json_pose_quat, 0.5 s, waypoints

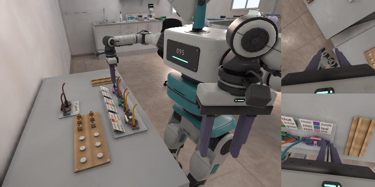R 304 -474 68, 0 0 -100, -14 -99 0, 18. L 320 370 220, 0 0 -100, 87 -50 0, 60. Base. Camera 604 541 534, -39 -79 -48, -89 46 -3
{"right": {"position": [0.304, -0.474, 0.068], "rotation": [0.002, 0.997, -0.071, 0.002], "gripper": 0.018}, "left": {"position": [0.320, 0.370, 0.220], "rotation": [0.001, -0.866, -0.500, -0.002], "gripper": 0.060}, "base": [0.000, 0.000, 0.000]}

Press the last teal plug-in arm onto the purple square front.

{"right": {"position": [0.292, -0.494, 0.205], "rotation": [0.001, 0.997, -0.072, 0.001]}}
